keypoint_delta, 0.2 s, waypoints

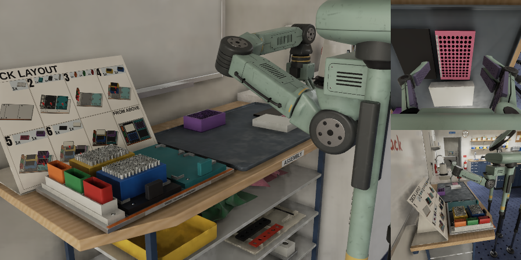R 360 345 1418, -1 100 -1, 73 0 -68, 103. Base. Camera 403, -1 29 96, 100 2 0

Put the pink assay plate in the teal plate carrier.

R500506499500500502500500502 B501500500
